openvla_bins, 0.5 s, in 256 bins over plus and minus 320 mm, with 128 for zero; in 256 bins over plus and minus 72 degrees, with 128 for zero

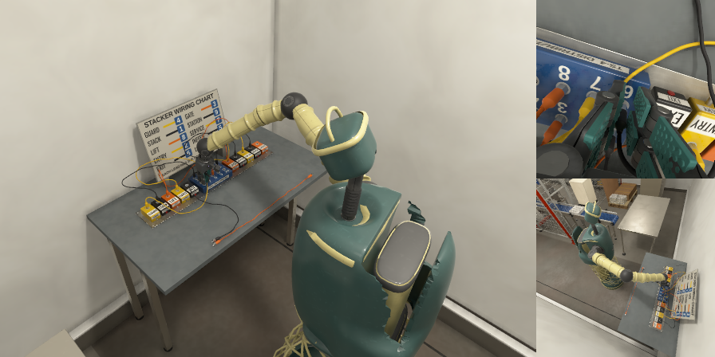R -334 2 2021, -16 66 73, -67 47 -57, 14. Base. Camera 2212, 1 -78 -63

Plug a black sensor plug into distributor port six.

128 130 131 128 128 127 0 128 128 128
